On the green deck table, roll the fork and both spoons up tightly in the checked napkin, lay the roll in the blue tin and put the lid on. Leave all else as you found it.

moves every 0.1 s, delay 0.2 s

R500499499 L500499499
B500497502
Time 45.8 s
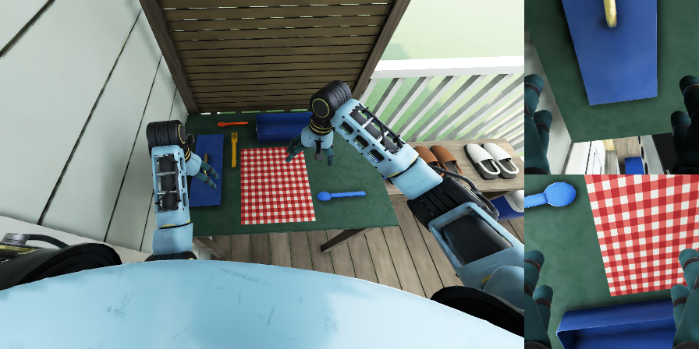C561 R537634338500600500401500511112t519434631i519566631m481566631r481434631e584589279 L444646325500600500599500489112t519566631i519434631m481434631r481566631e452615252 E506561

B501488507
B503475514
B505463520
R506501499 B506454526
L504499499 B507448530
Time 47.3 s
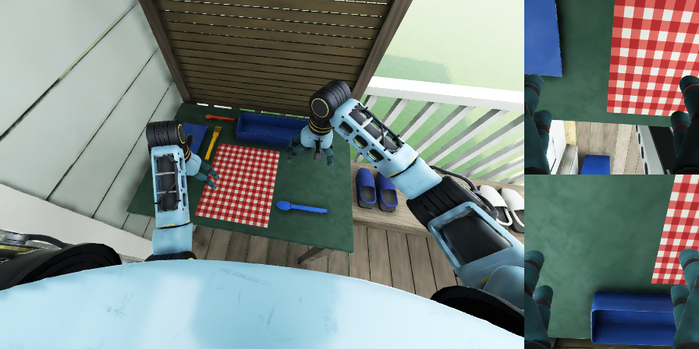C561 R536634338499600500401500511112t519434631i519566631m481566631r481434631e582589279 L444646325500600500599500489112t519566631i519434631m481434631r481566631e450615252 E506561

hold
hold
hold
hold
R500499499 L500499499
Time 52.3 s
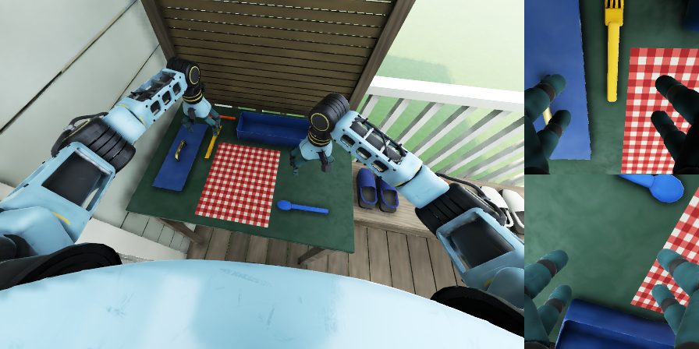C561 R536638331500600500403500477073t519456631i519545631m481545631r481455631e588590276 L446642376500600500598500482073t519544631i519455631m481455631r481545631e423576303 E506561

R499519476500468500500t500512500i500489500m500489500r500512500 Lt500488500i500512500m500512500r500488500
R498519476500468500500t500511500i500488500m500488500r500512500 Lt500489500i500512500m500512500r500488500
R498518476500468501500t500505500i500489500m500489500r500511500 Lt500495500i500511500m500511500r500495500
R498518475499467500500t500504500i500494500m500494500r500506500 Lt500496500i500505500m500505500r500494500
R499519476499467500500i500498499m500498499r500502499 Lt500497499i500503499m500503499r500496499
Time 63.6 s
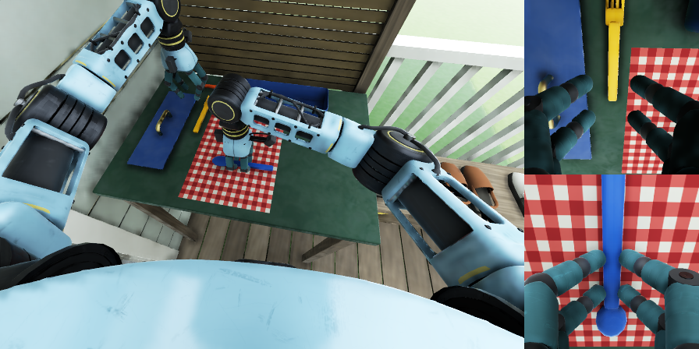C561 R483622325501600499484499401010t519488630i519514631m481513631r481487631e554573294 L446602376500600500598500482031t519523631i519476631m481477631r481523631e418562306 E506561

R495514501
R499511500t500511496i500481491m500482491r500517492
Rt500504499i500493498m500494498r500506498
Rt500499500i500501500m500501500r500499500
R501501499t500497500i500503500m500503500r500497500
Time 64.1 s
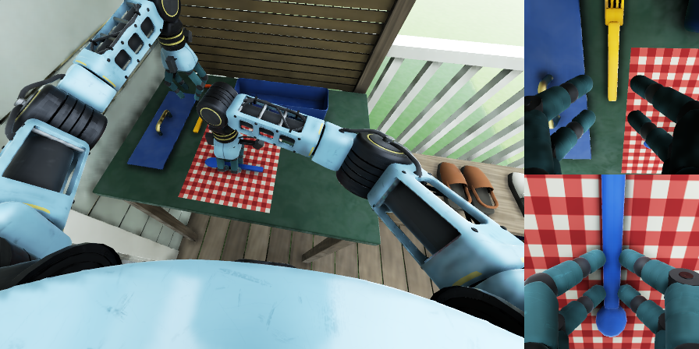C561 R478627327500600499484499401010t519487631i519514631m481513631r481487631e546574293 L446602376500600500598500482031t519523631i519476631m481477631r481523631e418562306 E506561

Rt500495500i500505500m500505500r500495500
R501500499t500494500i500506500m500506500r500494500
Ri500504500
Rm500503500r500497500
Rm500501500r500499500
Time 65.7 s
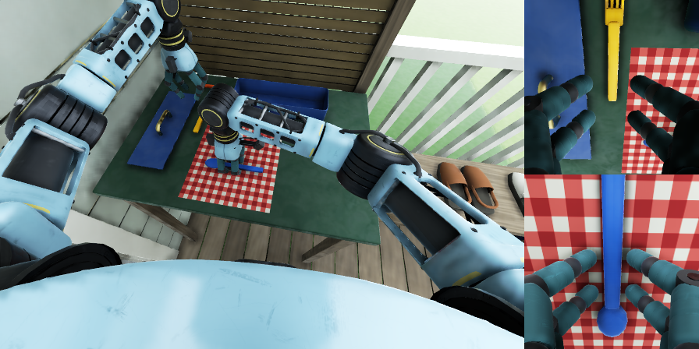C561 R478628327500600500484500401025t519480631i519521631m481521631r481479631e547574293 L446602376500600500598500482031t519523631i519476631m481477631r481523631e418562306 E506561

R513479491499512500500r500495500 L502538504
R522479485499520500500 L502538505
R529482480498527500500 L502531503501500500500
R534485476498532500500e537507498 L502519501
R536487474497534500500e541501499
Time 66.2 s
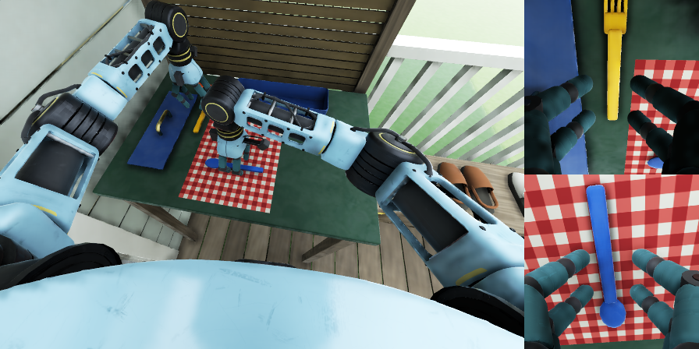C561 R482621324500600499470499405036t519474631i519525631m481526631r481474631e551574293 L447615378500600499598500482031t519523631i519476631m481477631r481523631e420566306 E506561

R537487473497535500500e543493500 L500503499
R538487473496536499500e544486501
R538487472496536499500e544485499
R538487472496536499500e543484497
R538487472496536499500e542484494
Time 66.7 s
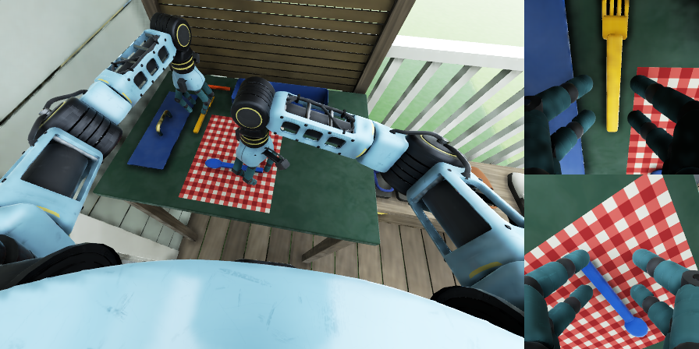C561 R496616314498600497430497429036t519474631i519526631m481526631r481474631e567574293 L447619378500600500598500482031t519523631i519476631m481477631r481523631e421568306 E506561

R538487472495536498500
R538488472495536498500e538493487
R537488473495536498500e539488486
R537488473496536497500e538486485
R537487473496536497500
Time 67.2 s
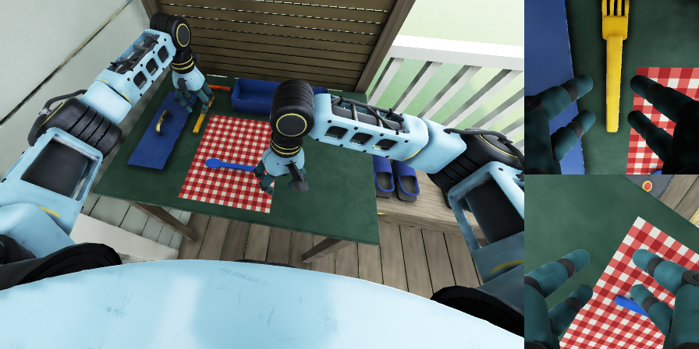C561 R511611304497600493405495470036t519474631i519526631m481526631r481474631e584569290 L447619378500600500598500482031t519523631i519476631m481477631r481523631e421568306 E506561

R536488473495535497500
R534488474496533497500
R528491479496527498500
R521493484497520498500
R512496490
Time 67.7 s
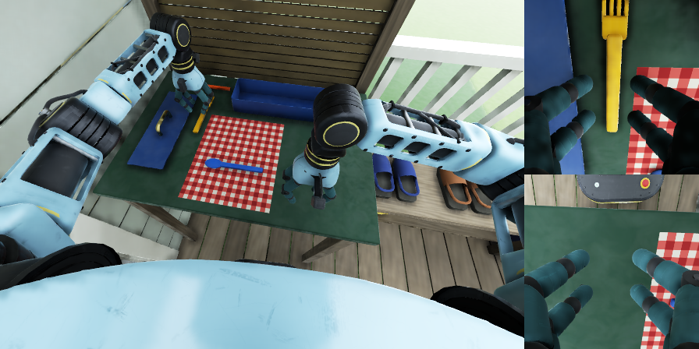C561 R525606294496599490402498517036t519474631i519526631m481526631r481474631e599565283 L447619378500600500598500482031t519523631i519476631m481477631r481523631e420568306 E506561

hold
hold
hold
hold
hold
hold
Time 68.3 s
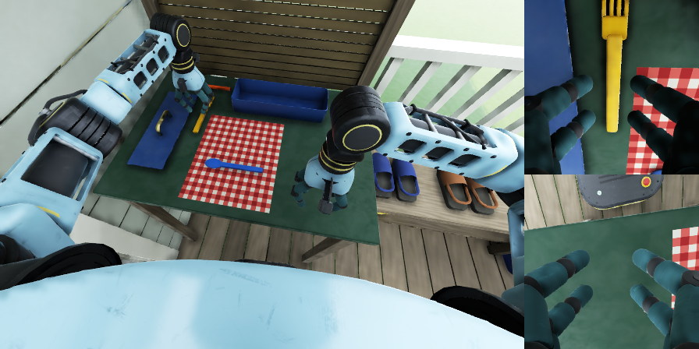C561 R529605291496599488405500531036t519474631i519526631m481526631r481474631e604565279 L447619378500600500598500482031t519523631i519476631m481477631r481523631e421568306 E506561

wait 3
L501502500t500498499i500503499m500504499r500497499
L502506502500501500500t500493498i500511497m500511497r500489497
L502512504t500497499i500504499m500505499r500496499
L503517506500501500500t500493498i500512497m500512496r500489497
L503519505t500500501i500501500m500502500r500499500
L502518503t500502502i500496502m500495502r500504502
L501514501501501500500t500504502
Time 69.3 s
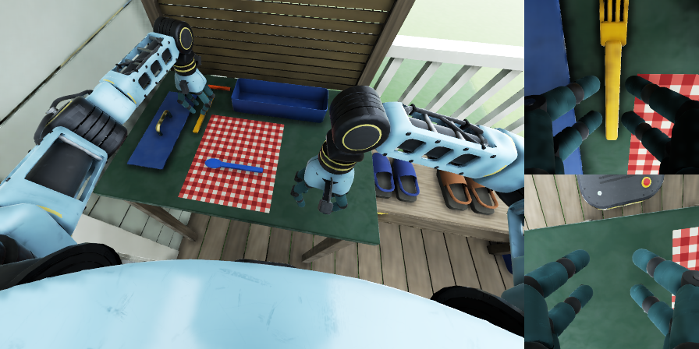C561 R529605291496599488405500530036t519474631i519526631m481526631r481474631e604565279 L447622380500600500598500482019t519519629i519483629m481484629r481517629e423568307 E506561

L500510500i500495502
L500506499
hold
hold
Lt500495500i500505500m500505500r500495500
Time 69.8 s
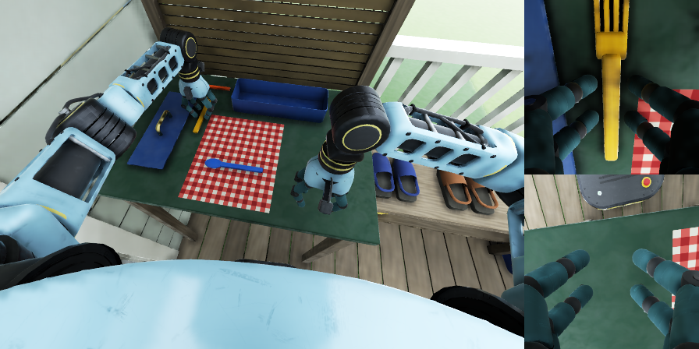C561 R529605291496599488405500530036t519474631i519526631m481526631r481474631e604565279 L448628381500600500598500481025t519521631i519480631m481480631r481520631e426569307 E506561

hold
Lt500495500i500505500m500505500r500495500
Lt500495500i500505500m500505500r500495500
Lt500495500i500505500m500505500r500495500
Lt500499500i500501500m500505500r500495500
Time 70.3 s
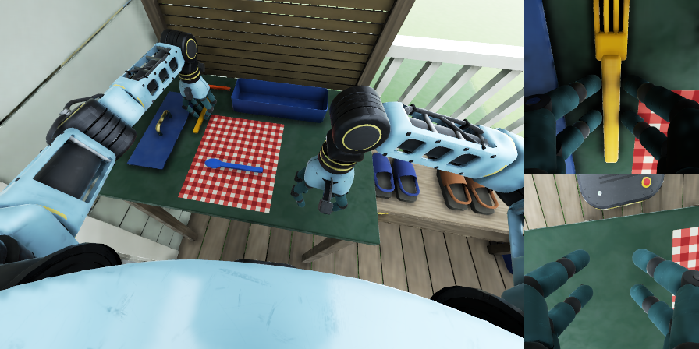C561 R529605291496599488405500530036t519474631i519526631m481526631r481474631e604565279 L448628381500600500598500481016t519516631i519484631m481484631r481516631e426570307 E506561

Lt500495498i500509497m500509497r500492497
Lt500489495i500518492m500518492r500483492
Lt500484492i500525487m500524487r500476487
hold
Li500523488
hold
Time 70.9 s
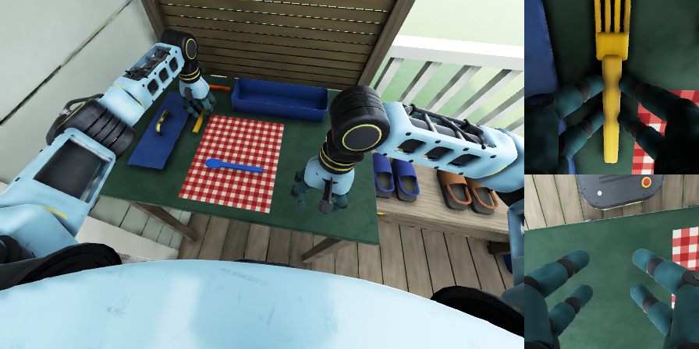C561 R529605291496599488405500530036t519474631i519526631m481526631r481474631e604565279 L448628381500600500598500481010t519513631i519487631m481487631r481513631e426570307 E506561

hold
L500494498
L501487496500502500500
L504476491500506500500
L508467483500512500500
L513462474500520500500
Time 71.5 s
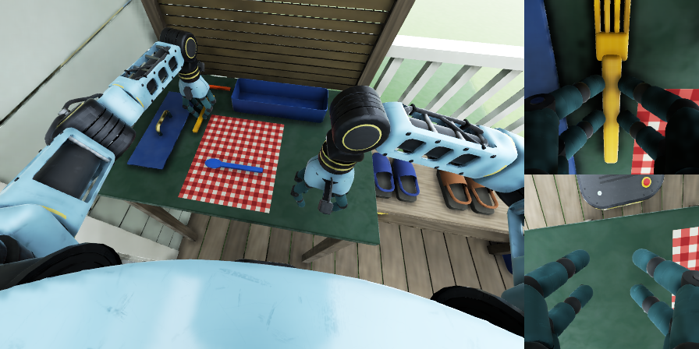C561 R529605291496599488405500530036t519474631i519526631m481526631r481474631e604565279 L448627381500600500598500480010t519513630i519487631m481487631r481513631e425569307 E506561

L517461466500527500500e475496493
L520465461499531500500e476496492
L521472458499533500500
L522483457499534500500
L522493457499534500500
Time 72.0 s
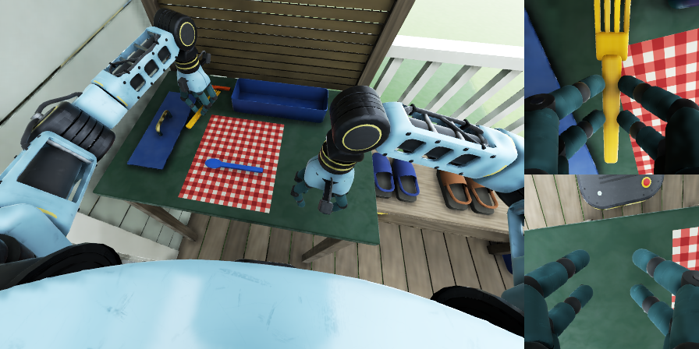C561 R529605291496599488405500530036t519474631i519526631m481526631r481474631e604565279 L453613372500600501589501455010t519513630i519487631m481487631r481513631e416569304 E506561

L523502457499534500500
L523508457498535500500
L523511457499535500500
L523513457499535500500
L523514457499534500500
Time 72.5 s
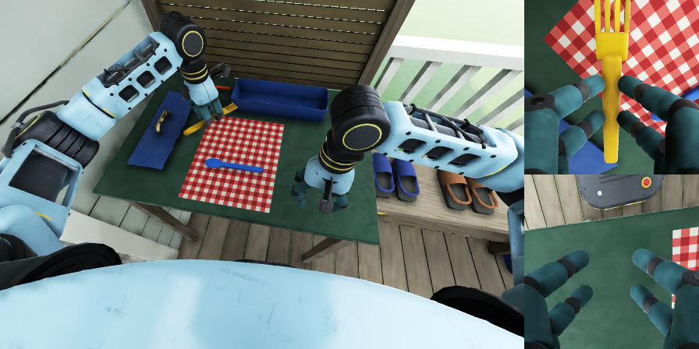C561 R529605291496599488405500530036t519474631i519526631m481526631r481474631e604565279 L462610355500600501559501420010t519513630i519487631m481487631r481513631e410571300 E506561

L522514457499534500500
L522514457499534500500
L522514458499534500500t500487494m500524487
L520514463499530499500
L517515469499525499500e501505498
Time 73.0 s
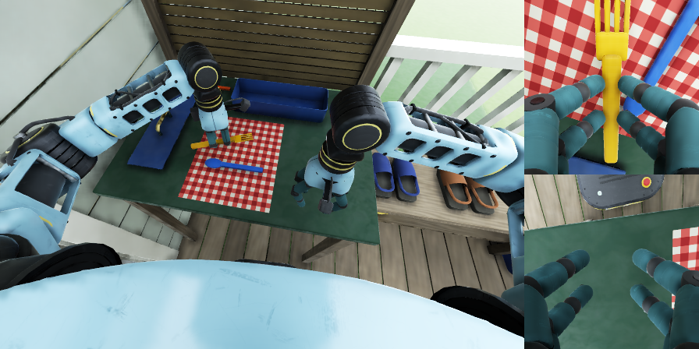C561 R529605291496599488405500530036t519474631i519526631m481526631r481474631e604565279 L470616339500600501516501401010t519513630i519487631m481487631r481513631e407574297 E506561

L511516479499517499500
L506517487
L503514493
L501510497500502500500t500490496i500518492m500518491r500483492
L500506499t500496499i500506498m500506498r500494498
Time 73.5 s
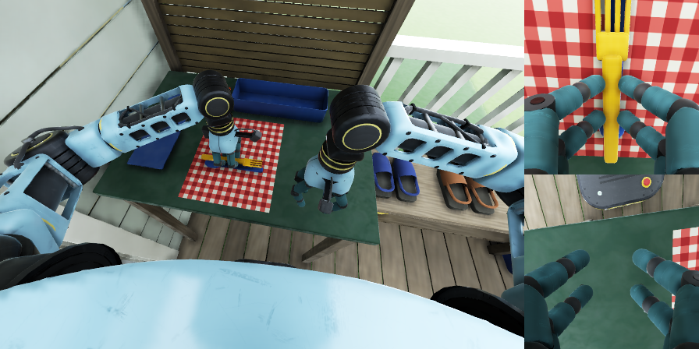C561 R529605291496599488405500530036t519474631i519526631m481526631r481474631e604565279 L476622328500600500485500401010t519513630i519487631m481487631r481513631e407577296 E506561

L500503499t500501500i500499500m500499500r500501500
Lt500503500i500497500m500497500r500503500
Lt500505500i500495500m500495500r500505500
Lt500506500i500494500m500494500r500506500
Lt500504500
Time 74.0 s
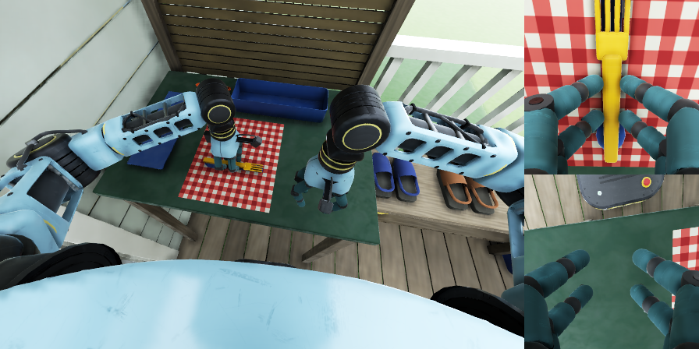C561 R529605291496599488405500530036t519474631i519526631m481526631r481474631e604565279 L477625327500600500483500401014t519515631i519485631m481485631r481515631e407578296 E506561

Li500497500m500497500r500503500
Li500499500r500501500
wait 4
L500500500
hold
hold
hold
L499495499
L497489500500499500500t500503501i500497500m500497500r500503500
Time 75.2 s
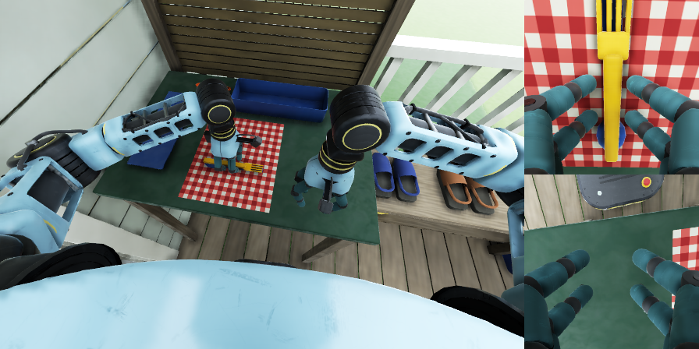C561 R529605291496599488405500530036t519474631i519526631m481526631r481474631e604565279 L477625327500600500483500401025t519520631i519479631m481479631r481521631e407578296 E506561

L491481501500498500500
L483475504500497500500
L471472507500496500500t500501500
L460472509500494500500
L449473512500492500500
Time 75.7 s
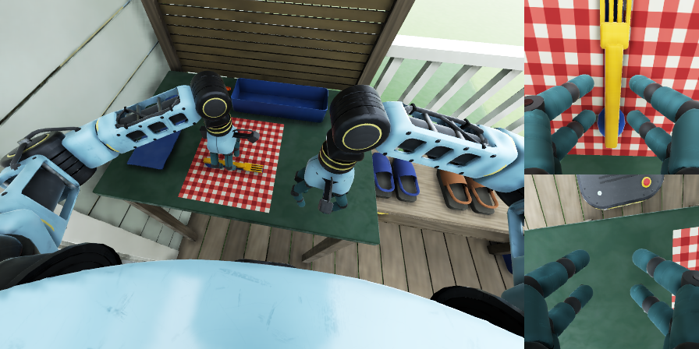C561 R529605291496599488405500530036t519474631i519526631m481526631r481474631e603565279 L474620328500600500485500401030t519523631i519477631m481477631r481523631e406576296 E506561

L441474514500491500500
L434476515500490501500
L431480516500489501500
L431485516500489501500
L434489515500489501500
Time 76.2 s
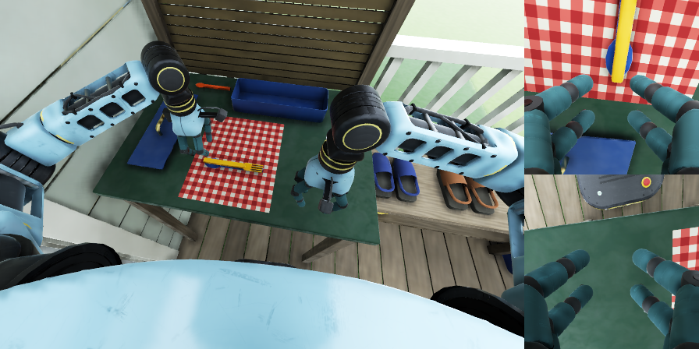C561 R529605291496599488405500530036t519474631i519526631m481526631r481474631e604565279 L455610333501600500495500400031t519523631i519476631m481476631r481524631e393569289 E506561

L446493512500491501500
L460496509500494501500
L477498505
hold
hold
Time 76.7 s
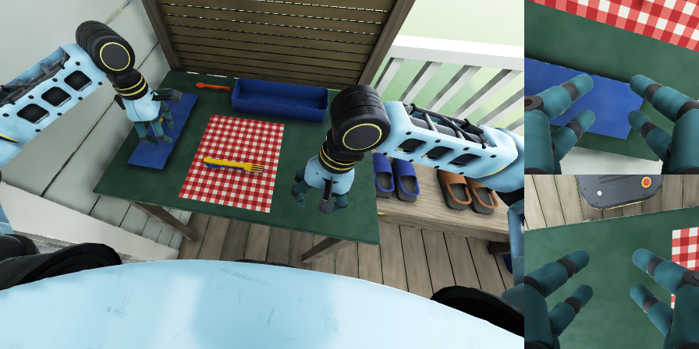C561 R529605291496599488405500530036t519474631i519526631m481526631r481474631e604565279 L432606339501600500508500400031t519523631i519476631m481476631r481524631e384563280 E506561

L499499499
L500499499500499500500
hold
hold
B500500499
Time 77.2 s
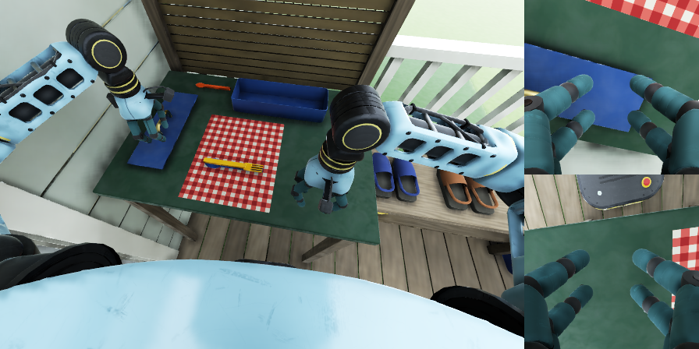C561 R529605291496599488405500530036t519474631i519526631m481526631r481474631e604565279 L428606340500600500509500400031t519523631i519476631m481476631r481524631e383562279 E506561

B501501493
B502504481
R500500500 B503506467
B504508454
B505510444
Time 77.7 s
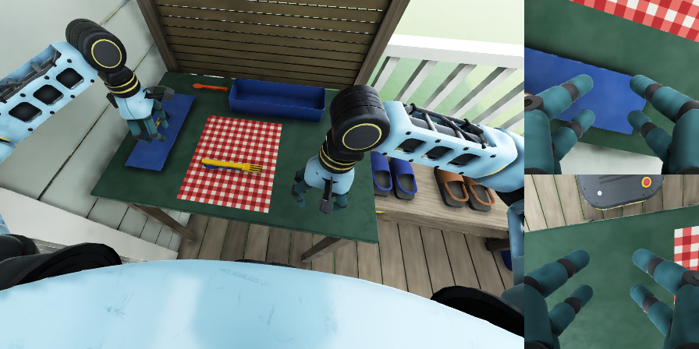C561 R529605291496599488405500530036t519474631i519526631m481526631r481474631e604565280 L428605340500600500510500401031t519523631i519476631m481476631r481524631e383562279 E506561

B505512436
B506513430
B507513427
B507513427
B506513429
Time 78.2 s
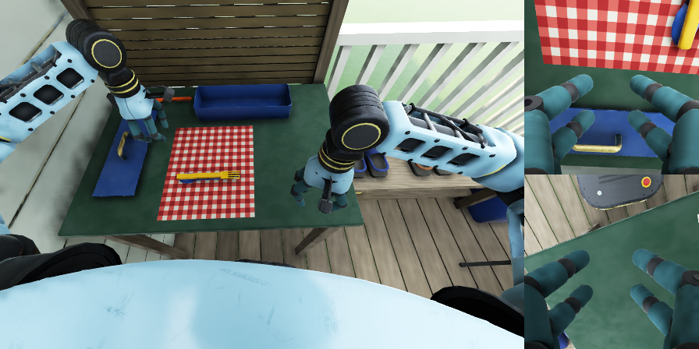C561 R528605291496599488405500530036t519474631i519526631m481526631r481474631e604565280 L428606340500600500510500401031t519523631i519476631m481476631r481524631e384562279 E506561

B506512435
B505510443
B504509453
B503507464
B502504477
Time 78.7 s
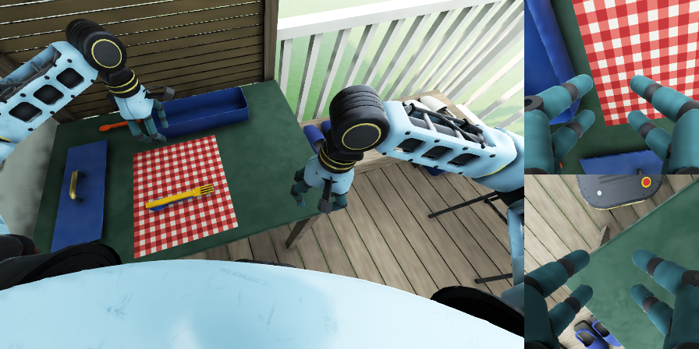C561 R529605291496599488405500530036t519474631i519526631m481526631r481474631e604565279 L428606340500600500510500401031t519523631i519476631m481476631r481524631e384562279 E506561

hold
hold
hold
hold
hold
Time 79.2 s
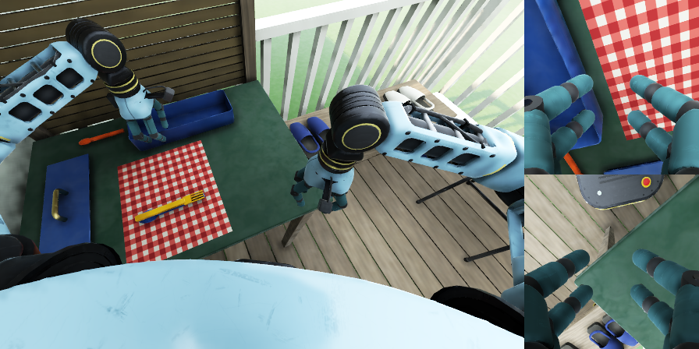C561 R528605291496599488405500530036t519474631i519526631m481526631r481474631e604565279 L428606340500600500510500401031t519523631i519476631m481476631r481524631e384562278 E506561

hold
E508494
E530479
E554462
E566454
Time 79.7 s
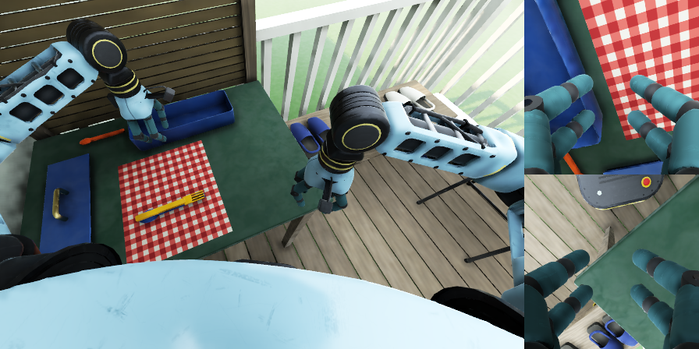C561 R529605291496599488405500531036t519474631i519526631m481526631r481474631e604565279 L429606340500600500509500400031t519523631i519476631m481476631r481524631e384562279 E507561

E554462
hold
hold
hold
hold
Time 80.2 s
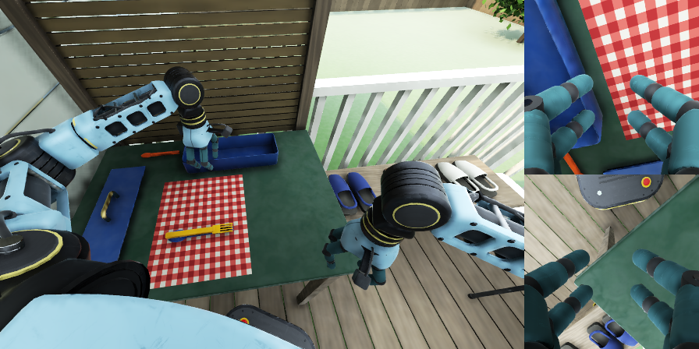C550 R543608278493599490417500555036t519474631i519526631m481526631r481474631e612568246 L460609352500600500482500402031t519523631i519476631m481476631r481524631e400566305 E522550

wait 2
L499499499
L495499502500499500500
L488499506500498500500
L477499513500496500500
L467499520500494500500
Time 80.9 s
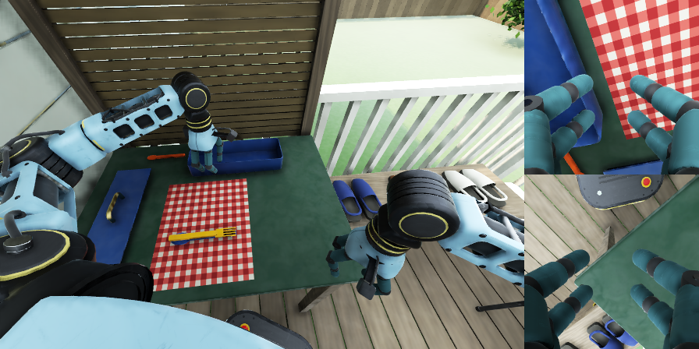C550 R544609277493599490418500557036t519474631i519526631m481526631r481474631e612569244 L461609353500600500481500402031t519523631i519476631m481476631r481524631e401566307 E523550

L459500525500493500500
L454501528501492500500
L452503529501491500500
L450505529501491501500
L450507529501491501500
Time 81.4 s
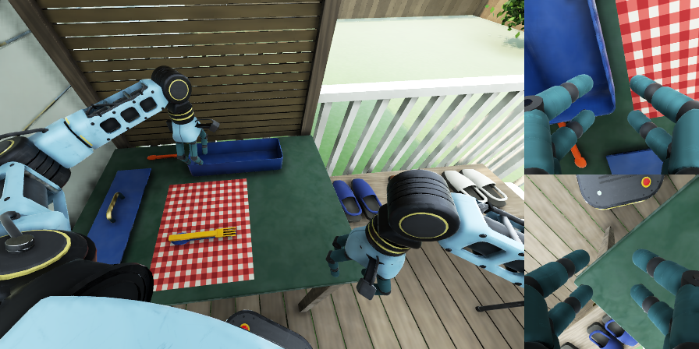C550 R544609277493599490418500557036t519474631i519526631m481526631r481474631e613569244 L447610363501600499490499401031t519523631i519476631m481476631r481524631e398564304 E523550

L451509529501491501500
L451513529500491501500
L451517529500492501500
L452522529501492501500
L455524527501492501500
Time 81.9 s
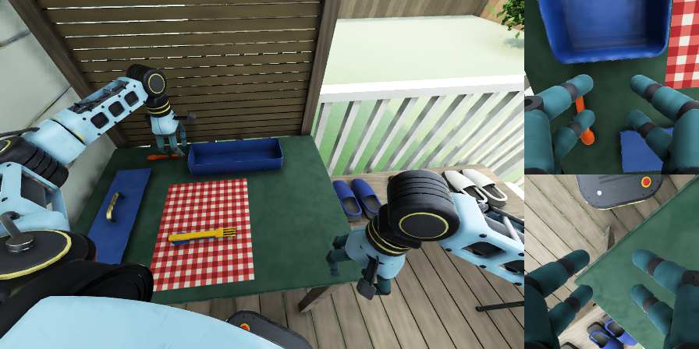C550 R544609277493599490418500557036t519474631i519526631m481526631r481474631e613569244 L427613375501600499502499400031t519523631i519476631m481476631r481524631e398563304 E523550

L464521521501493501500
L474516515
L485509508
L493504503501499501500
hold
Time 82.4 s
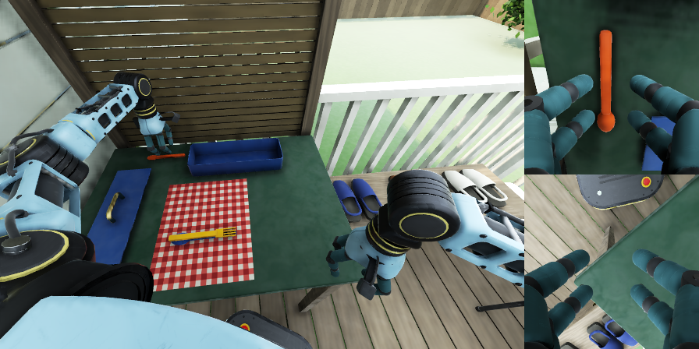C550 R544609277493599490418500557036t519474631i519526631m481526631r481474631e613569244 L412622384501600499511499401031t519523631i519476631m481476631r481524631e403566308 E523550

hold
L500499499
hold
Lt500499500i500501500m500502500r500499500
L501502499t500495499i500508498m500508498r500492498
L500506499t500498500i500503500m500503500r500497500
L500513499500501500500t500494498i500509497m500510497r500491497
L500518499t500501500i500499500m500499500r500501500
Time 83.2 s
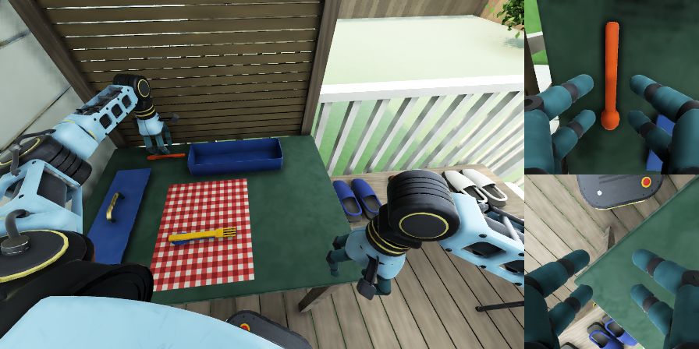C550 R544609277493599490418500557036t519474631i519526631m481526631r481474631e613569244 L410623385500600500512500401028t519522631i519478631m481478631r481522631e404567309 E523550

L500520499500501500500t500501500
L500519499m500496501r500504501
L500514499i500498501r500502501
L500510498
L500505498
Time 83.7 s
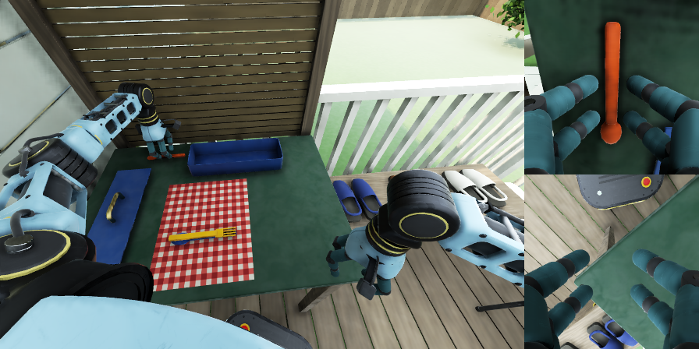C550 R544609277493599490418500557036t519474631i519526631m481526631r481474631e613569244 L410629385500600499511499401024t519520631i519480630m481481630r481520630e406569309 E523550

hold
L501500499
Lt500496500i500504500m500504500r500495500
hold
Lt500496500i500504500m500504500
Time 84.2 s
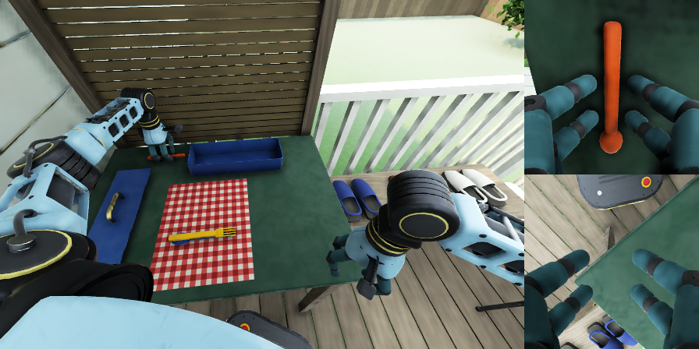C550 R544609277493599490418500557036t519474631i519526631m481526631r481474631e613569244 L410632386500600500511500401025t519521631i519480631m481480631r481520631e406570309 E523550

Lt500496500i500504500m500504500r500495500
Lt500496500i500504500m500504500r500495500
Lt500496500i500504500m500504500
Lt500496500i500504500m500504500r500495500
Lt500496500i500504500m500502500r500495500
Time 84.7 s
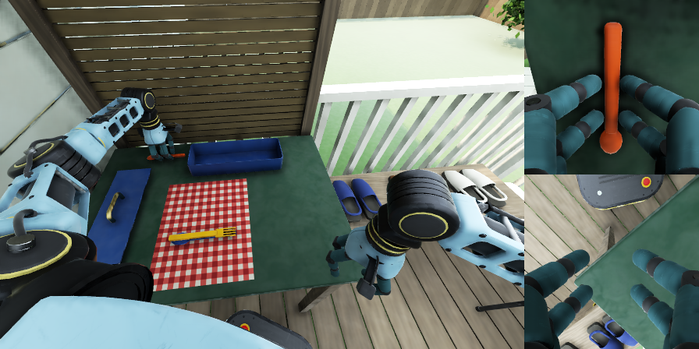C550 R544609277493599490418500557036t519474631i519526631m481526631r481474631e613569244 L410632386500600500511500401014t519514631i519484631m481485631r481514631e406570309 E523550

Lt500499500i500501500r500498500
Lt500495498i500510496m500510496r500490496
Lt500489495i500519491m500519491r500481491
Lt500485492i500524487m500524487r500476487
Lt500486493i500522489m500523488r500477488
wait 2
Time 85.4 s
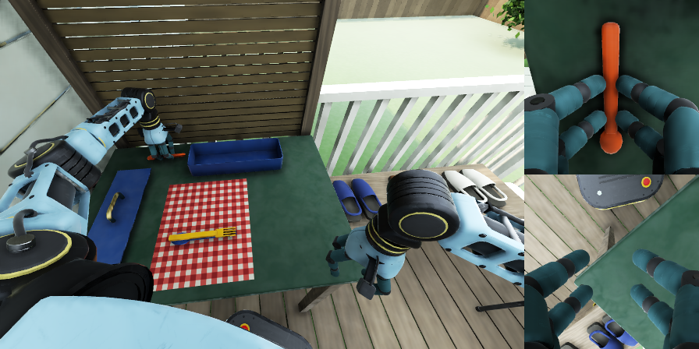C550 R544609277493599490418500557036t519474631i519526631m481526631r481474631e613569244 L410632386500600499511499401007t519511630i519487630m481488630r481511631e406570310 E523550

L501494499
L502486498
L506472496501501500500
L511459492500503500500e489484495
L521453488500504500500t500491496i500516492m500518491
L530454483500506500500i500515492
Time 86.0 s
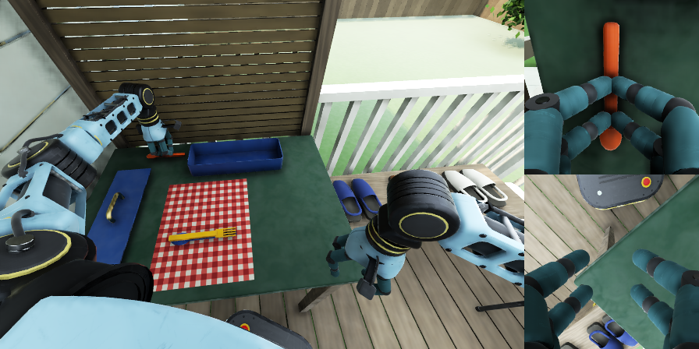C550 R544609277493599490418500557036t519474631i519526631m481526631r481474631e613569244 L411627385500600500510500401000t519506628i519495628m481493628r481506629e405569309 E523550

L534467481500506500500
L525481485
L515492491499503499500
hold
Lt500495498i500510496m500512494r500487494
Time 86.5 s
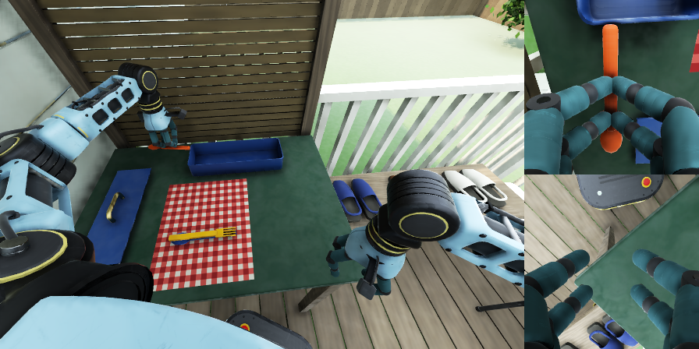C550 R544609277493599490418500557036t519474631i519526631m481526631r481474631e613569244 L421614380500600500504500400000t519506628i519495628m481493629r481506629e400563306 E523550

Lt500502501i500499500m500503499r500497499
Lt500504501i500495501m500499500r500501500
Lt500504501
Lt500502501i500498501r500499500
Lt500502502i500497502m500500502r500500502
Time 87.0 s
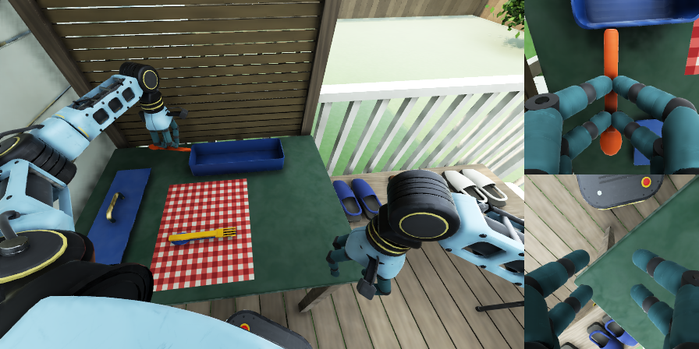C550 R544609277493599490418500557036t519474631i519526631m481526631r481474631e613569244 L422613379500600499503499400000t519508629i519492629m481493629r481507629e400563306 E523550

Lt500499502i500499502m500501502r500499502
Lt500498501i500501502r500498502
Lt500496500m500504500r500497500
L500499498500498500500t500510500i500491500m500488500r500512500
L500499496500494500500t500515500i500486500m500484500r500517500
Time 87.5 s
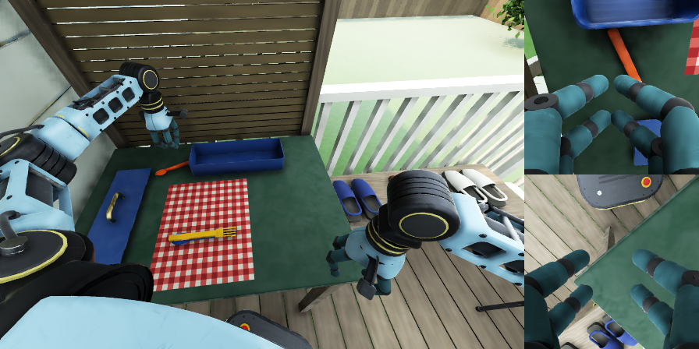C550 R544609277493599490418500557036t519474631i519526631m481526631r481474631e613569244 L422613379501600499503499400003t519509631i519490631m481492631r481507631e400563306 E523550

L501499492500488500500
L501499487501479501500
L502500483501472501500
L502501480500467501500
L502502481500468500500
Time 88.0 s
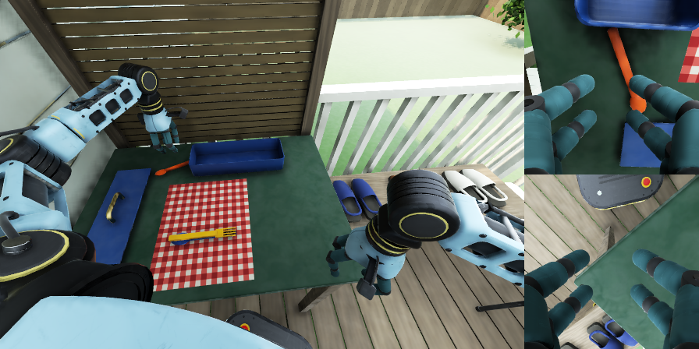C550 R544609277493599490418500557036t519474631i519526631m481526631r481474631e613569244 L422613377500600500518500402030t519523631i519477631m481477631r481523632e399563305 E523550

L501503484500473500500
L501502489500481500500
L501501493500489500500
hold
hold
